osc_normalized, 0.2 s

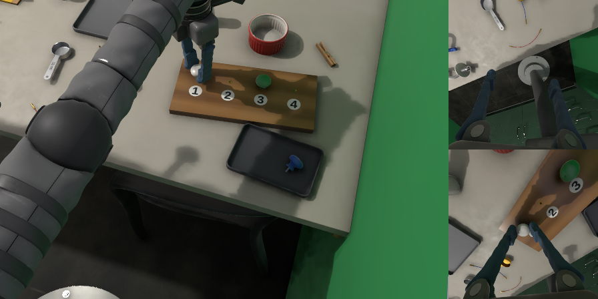R 722 -116 48, 0 0 -100, -40 -92 0, 30. L 414 110 198, 0 0 -100, -33 -94 0, 124. Camera 275 -446 710, 41 24 -88, 51 -86 0

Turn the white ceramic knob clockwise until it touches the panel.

[0.000, 0.000, 0.000, 0.000, 0.000, 0.000, 0.30, 0.000, 0.000, 0.000, 0.000, 0.000, 0.000, -1.00]
